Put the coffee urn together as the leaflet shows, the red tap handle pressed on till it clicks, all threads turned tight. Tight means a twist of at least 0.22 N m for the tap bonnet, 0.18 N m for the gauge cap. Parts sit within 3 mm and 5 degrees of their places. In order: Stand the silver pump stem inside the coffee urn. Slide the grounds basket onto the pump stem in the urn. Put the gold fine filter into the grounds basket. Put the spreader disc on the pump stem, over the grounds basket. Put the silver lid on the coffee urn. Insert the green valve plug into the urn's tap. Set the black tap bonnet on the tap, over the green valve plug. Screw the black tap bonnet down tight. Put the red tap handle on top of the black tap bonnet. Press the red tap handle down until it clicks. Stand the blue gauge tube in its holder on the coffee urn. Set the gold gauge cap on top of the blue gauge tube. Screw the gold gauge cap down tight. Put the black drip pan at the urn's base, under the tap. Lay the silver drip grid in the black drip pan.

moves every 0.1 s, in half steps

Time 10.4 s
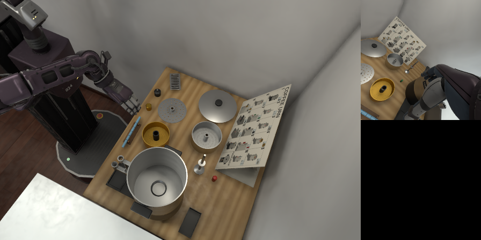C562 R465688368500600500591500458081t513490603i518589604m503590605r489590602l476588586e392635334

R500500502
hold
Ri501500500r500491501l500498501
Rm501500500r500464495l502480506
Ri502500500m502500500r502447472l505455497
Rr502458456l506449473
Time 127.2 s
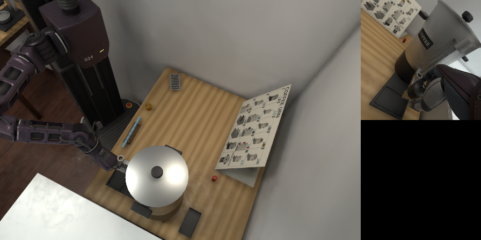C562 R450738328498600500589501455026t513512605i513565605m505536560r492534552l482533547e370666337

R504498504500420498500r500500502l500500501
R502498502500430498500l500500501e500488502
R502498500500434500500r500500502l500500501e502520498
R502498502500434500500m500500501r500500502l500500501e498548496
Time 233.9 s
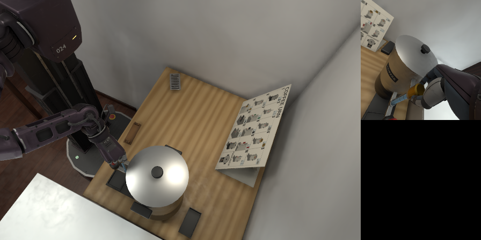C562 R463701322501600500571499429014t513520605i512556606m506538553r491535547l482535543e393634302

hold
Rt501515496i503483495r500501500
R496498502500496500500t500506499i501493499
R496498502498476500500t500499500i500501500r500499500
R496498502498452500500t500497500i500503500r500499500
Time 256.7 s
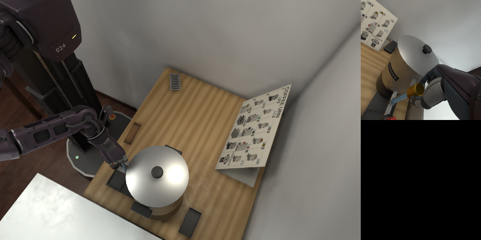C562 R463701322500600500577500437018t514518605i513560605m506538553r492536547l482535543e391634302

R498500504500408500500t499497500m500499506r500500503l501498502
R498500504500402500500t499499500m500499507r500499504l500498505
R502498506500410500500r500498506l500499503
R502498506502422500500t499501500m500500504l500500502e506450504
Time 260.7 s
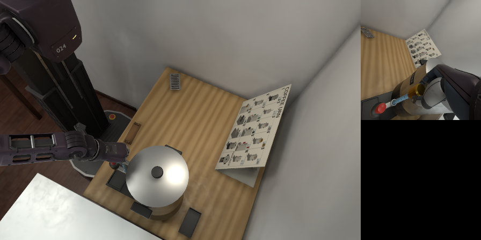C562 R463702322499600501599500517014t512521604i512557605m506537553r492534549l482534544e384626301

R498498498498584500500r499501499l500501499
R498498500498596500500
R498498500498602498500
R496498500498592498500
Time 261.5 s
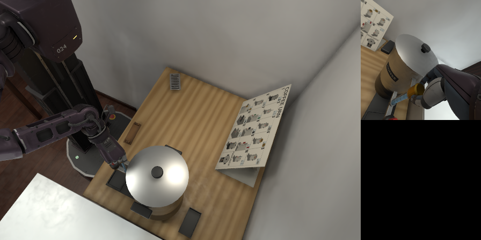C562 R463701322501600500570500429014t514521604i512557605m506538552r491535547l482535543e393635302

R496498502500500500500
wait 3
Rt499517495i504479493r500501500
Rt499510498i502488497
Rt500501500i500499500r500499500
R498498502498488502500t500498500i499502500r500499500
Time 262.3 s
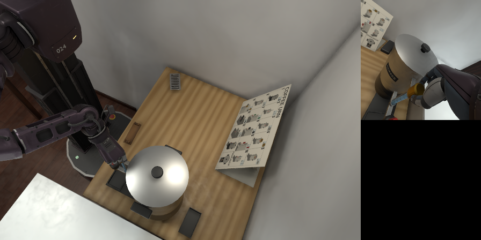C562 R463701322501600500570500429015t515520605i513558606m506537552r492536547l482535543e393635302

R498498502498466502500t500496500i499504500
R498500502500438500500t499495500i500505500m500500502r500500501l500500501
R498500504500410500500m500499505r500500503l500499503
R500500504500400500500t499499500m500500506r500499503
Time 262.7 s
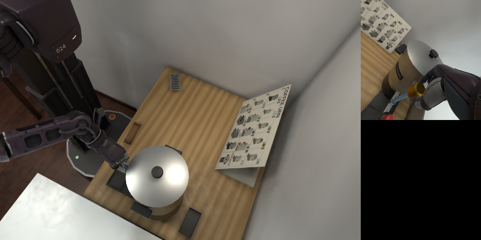C562 R463702322500600500588500452021t514516605i512562606m506537554r492535548l482535543e385634301

R502498504500408500500t499500500m500500505r500499505l500499504
R502498504500420500500m499500505
R502498504500428500500t499500500r500500504l500500502e518446503
R502498502500434498500r500500502l500500501e522460503
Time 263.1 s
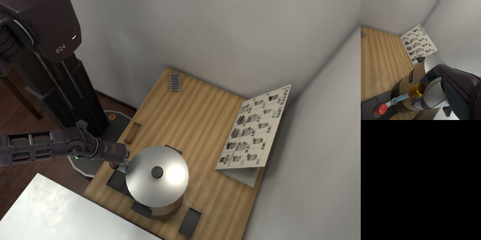C562 R463702323499600500598501518022t513515605i512564606m505537561r492534554l482534548e383628301

R502496500498440498500m500500501r500500502l500500501e506502500
R500500504500440500500e496544496
R496500504500428502500l501499502
R498500504500408500500
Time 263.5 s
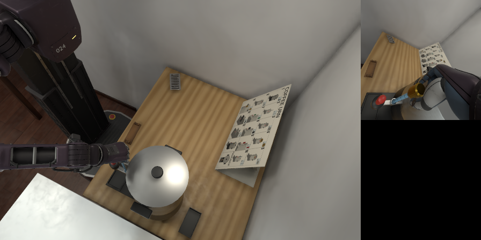C562 R463702322499600499581501558022t513515605i512564606m505536562r492534555l482533549e385631301

R500498506500392500500
R500498508502386500500
R500498506502386500500e585516513
R498500504500386500500e599492520
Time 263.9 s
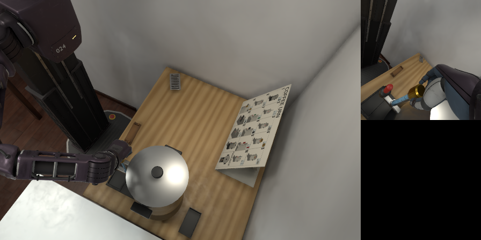C562 R463702323500600500519500598022t513515605i512564606m505536562r492534556l482533550e399637303

R498498502498396500500e596472524
R498498504498414500500
R496500502498442500500
R496498500498474500500e537464516
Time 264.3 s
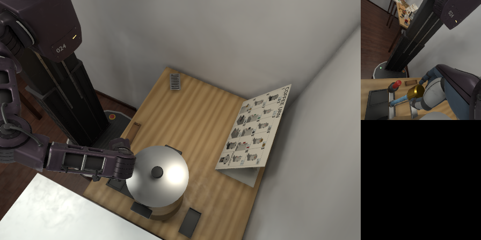C562 R463702323500600500461500592023t513515605i512564606m505536562r492534556l482533550e415631308

hold
hold
hold
Rt500506500i500493500
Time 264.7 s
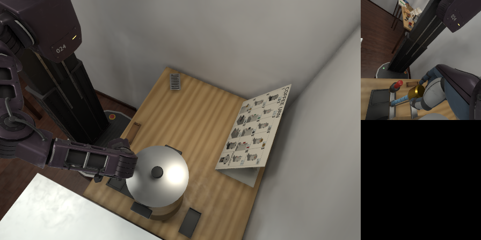C562 R462702322500600500458500591023t513515605i512564606m505536562r492534556l482533550e417628309

hold
R500498504t500505500i500492500
R500498504500504500500t500500499i501492499
R500498504500522500500t500502499i500496499
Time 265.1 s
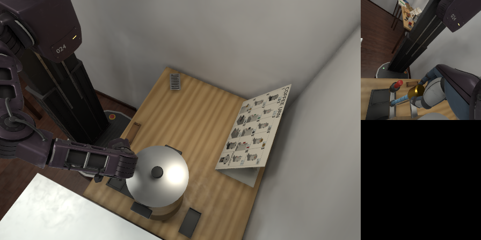C562 R462701322500600500459500591016t513518605i513557606m505537562r492534556l482533550e417628309

R500500504500546500500t500510498i501491497r500500499l500500499
R500500504500576500500t501518496i502485495m500500497r500500497l500500498e436508476
R500498502500594500500t502523494i503480493e406524470
R500498502500606498500l501500498
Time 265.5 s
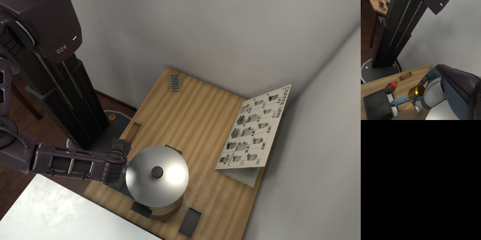C562 R462702323500600500504500600014t512519604i513555605m505537560r492534553l482533548e405630304

R502498502500604498500m500500497r500500498l501501498
R502498502500590498500t503520494r500500498
R502498502502568500500m500500497r500500498l500500498
R502498500502538500500
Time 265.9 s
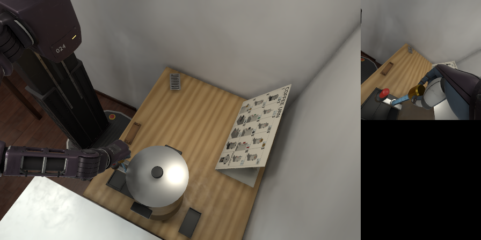C562 R463702323500600500557500582013t512520604i513556606m505537557r492534551l483533546e391630302

Rm500500498r500500498l500500498
hold
Rm500500498r500500498l500501498
hold
R500498500498500500500t504528489i505471487m500501499r500501499
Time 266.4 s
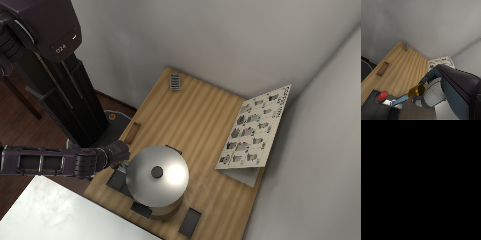C562 R463702323500600501566499575013t513520604i513556606m505537554r492534549l482534544e390630302

Rt505532487i506467484m500501499l500501499
R500498500498506500500t504532486i506467483
R500498500500514500500r499501499
R500498500500526500500e482500499
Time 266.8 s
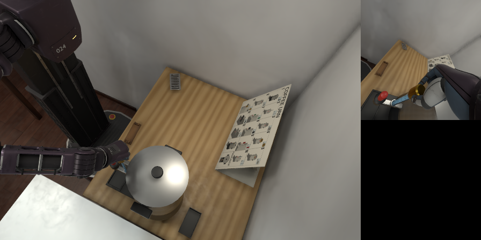C562 R463702323500600500570499572013t513521604i513556606m505538553r492535548l482535543e389629301

R500498500500536500500e478502499
R502498500498544500500e476502500
R502498500498546500500e476504500
R502498498498546500500e476510500
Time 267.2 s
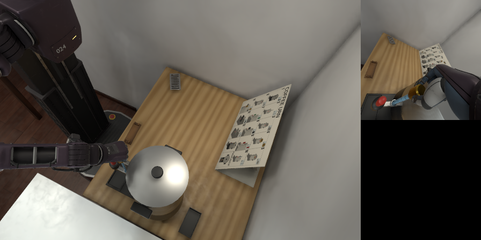C562 R463702323500600500587500550013t512521604i514556606m505538553r491535547l482535543e384630301

R500498498500546500500e476512500
R500498496500548500500t507532486r500501500
R500498496498548502500
R500498496498542502500
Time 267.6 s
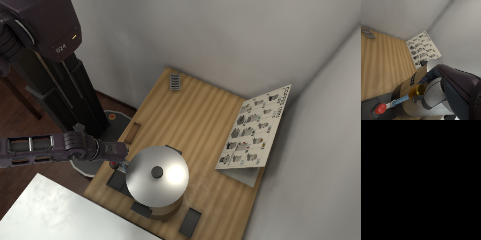C562 R463702323500600501598500521013t510522604i514556606m505538553r491536547l482535543e381632301

R500498496498530500500
R500500502500494500500
R500500500t511532486
hold
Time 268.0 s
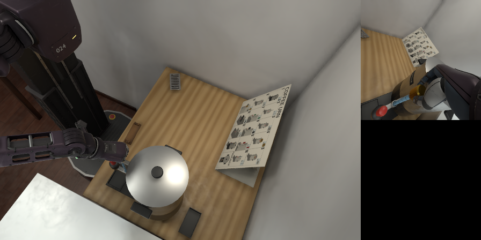C562 R463702323501600501599499517012t510522604i514555605m505538553r491536547l482535543e381632301

hold
hold
R500498500498506500500t511532486i505468484
R500498500498512500500
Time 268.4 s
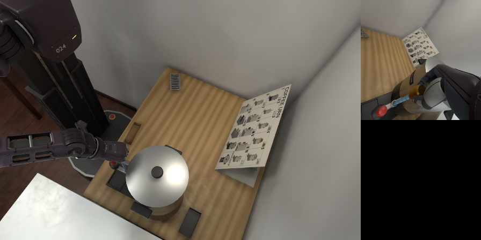C562 R463702323501600501599499515013t511521604i514555605m505538553r491536547l482535543e381632301

R500498500498514500500
R500498498500514500500
R498500492498510502500t497524488i506471484
R492502493498508502500t495510496i505476487
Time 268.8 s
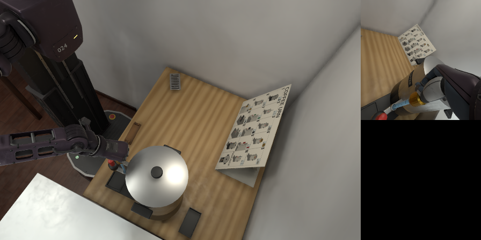C562 R464701324500600501600500508000t522545596i514543602m505538553r491536547l482535543e381633301

Ri505477487
R490500495500506500500t495510495i505476486
Rt495511494i505475485
hold
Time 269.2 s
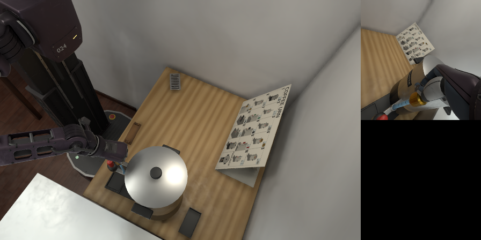C562 R464701323501600501600499505000t522544598i514543603m505538553r491536547l482535543e381633301

R498498502500500500500
Rt495512493i506475484
Rt495513493
Rt495512492i505477486
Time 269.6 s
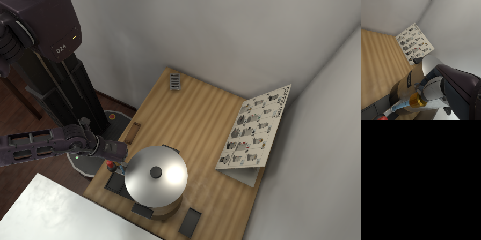C562 R464701323501600501600499505000t523544598i515540603m505538553r491536547l482535543e381633301

R496500502i504477486
Rt497512491
R496494502t496507495i502485491m500500501r500500501l500500501
R498482504t494489503i498506502m500499505r500500503l501499503
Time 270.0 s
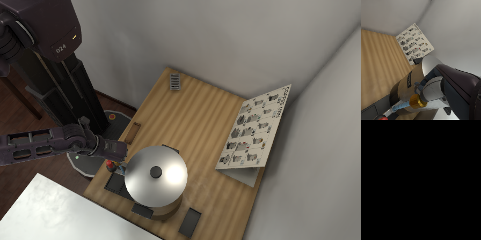C562 R464700324501600501600499505000t524544597i516535601m505538553r491536548l482535543e381633301

R498478500498496500500t492471506i495527506m500499507r500499503l501498506
R496478498498490502500t492469505i495531506m500501506r500498506l500499503
R494484494498484502500t493476503m500500502
R491490491498478502500t496490501m500500502r500499504l500500501
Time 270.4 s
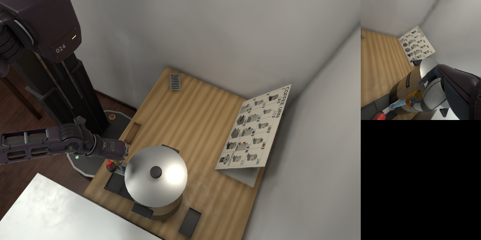C562 R463696322500600500599500513025t516514603i511565607m505537560r491534554l482533547e379631301

R491494489498480500500
R493496490498484500500
R496498494500490500500t499500501m500500501l500500501
R498500500500494502500l500500501
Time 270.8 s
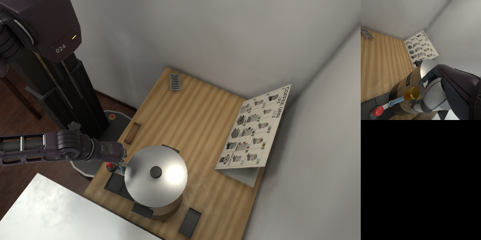C562 R461696320500600500597500523027t514512604i511567607m505537562r492534555l482533549e378630302

Rl500500501
Rm500500501
R500498502l501500501
hold
Rt499501500
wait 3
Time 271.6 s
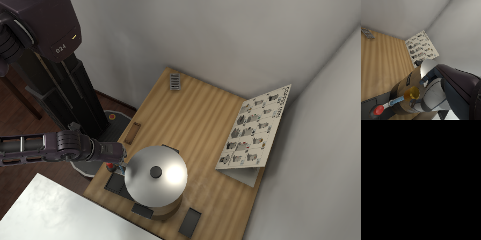C562 R461696320500600500597500523026t513513604i511567607m505537562r492534556l482533550e378630301

hold
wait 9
R500512502t500501500i499506500e504494498
R500522502i499505500
R502528502i500504500
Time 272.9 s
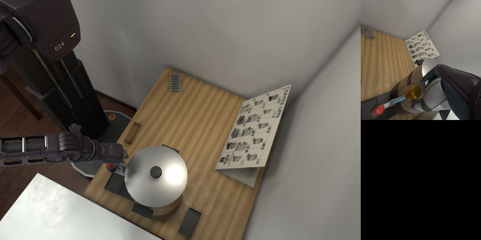C562 R461699320500600500597500523028t513514604i510572607m505537563r492534556l482533550e379629301

R502528502i500502500
R500516502500500498500i500502500
Ri500505499
Rt500509499i500502500m500500499r500500499l500500499
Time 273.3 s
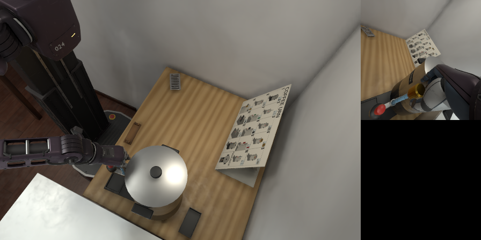C562 R461702320500600500597500523029t513514604i511575607m505537563r492534556l482533550e380631301

Rt500500501i500507498m499500500r501500500l500499500
Ri500499500r501500500
Rr500500501l500500501
Rt500503500i500501500r499500500
Ri500504499m501500500
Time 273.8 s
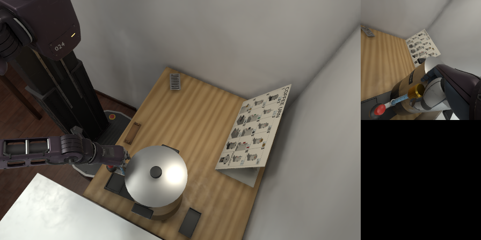C562 R461702320500600500597500523029t513515605i511577607m505537562r492534556l482533550e380631301

Rt500504499
Rt500504500
Rt500503500i501500500
Rt500498500i501499500
Rt500506498i501495501m500500499r500500499l500500499
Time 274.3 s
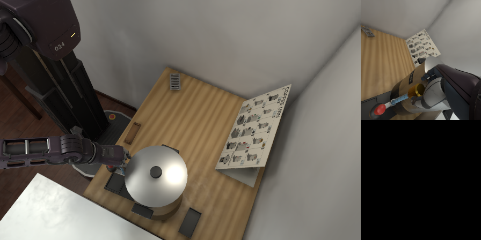C562 R461702320500600500597500523027t513518605i512579606m506537562r491534556l482533550e379631301

Rt501518495i501482502m500500497r500500498l500500498
Rt503529489i503469498r500500497l501500498
Rt503530488i503470496m500500497l501500498
Rt504531488i503476492m500500497r500500498l501501498
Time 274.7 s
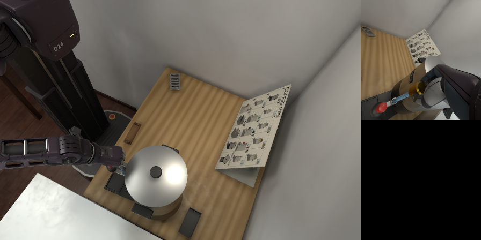C562 R460702320500600500597500523011t513525603i513561607m506537559r491534553l482533548e379631301

Rt505541483i504469485r500500498l501500498
Rm500500497r500500498l500500498
Rt505542481i504471487r500500498l500500498
Rt505543479m500500498r500500498l500500498
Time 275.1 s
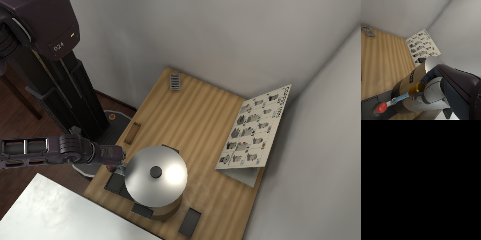C562 R460702320500600500597500523010t511526606i512561605m506537555r492533550l482533545e379631301

R506498504t506542478m500500498r500501498
R504498502
R504500500
R502500502500502498500m500501499r500501498l500501499
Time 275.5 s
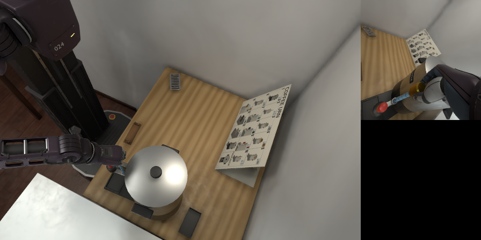C562 R460702320500600500597500523010t511527606i512561605m506537554r492534549l482533544e379631301

R504498502500506498500
R504498502502510498500
R504498502502512498500
R504498502500512498500
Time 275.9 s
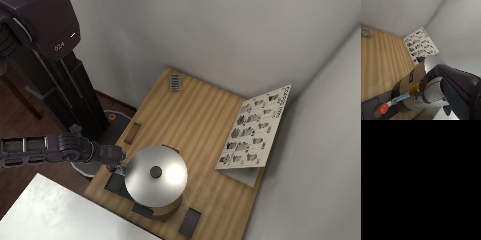C562 R460702320500600500599500517010t510527606i512562605m506538553r492535547l482534543e378631301

R506498500500512498500
R506498500500512500500
R506498500500512500500
R506498500500512498500
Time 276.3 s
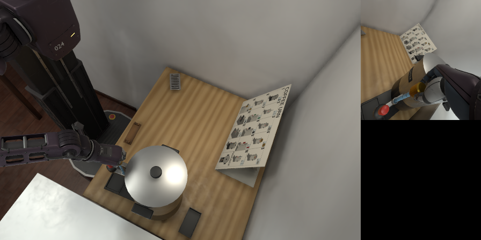C562 R460702320499600500600501510010t508527605i512562605m506538553r492535547l482534543e378632301

R504498500500510498500
Rt511541478i505470488r500501500l500501499
R506498498498504498500
R506498500500504498500i502469487
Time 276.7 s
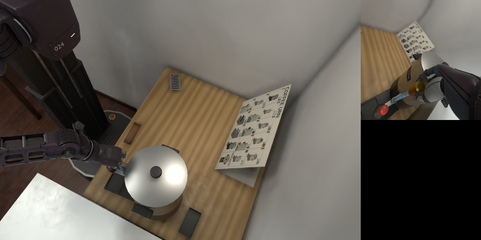C562 R460702319500600500600500506008t509529605i521561606m506538553r492536547l482535543e377633301

R506498506500504498500
R506498506500506500500t514539478i494469487
R506498504500508500500
R506498504500510500500t517540477i496470488
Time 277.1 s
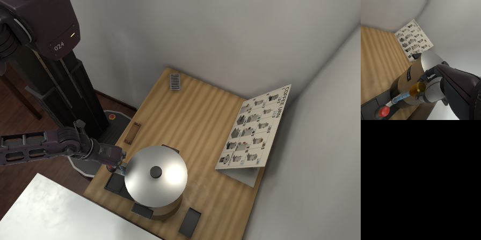C562 R460702320500600500600500501008t506529605i518562606m506538553r492536547l482535542e377633301

R506498500500512498500
R506498500500512498500t518541476i499470488
R506498502500512498500
R506498502500512500500
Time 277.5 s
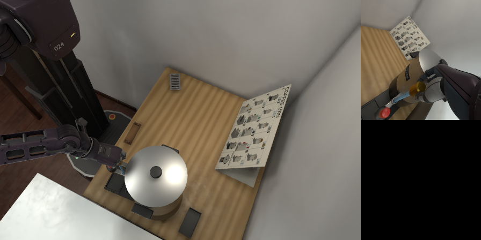C562 R460702320500600500600500493008t507529605i518562606m506538553r492536547l482535542e377634302

R506498502500512500500
R508498501498512500500t518540477
hold
R506498502500506498500
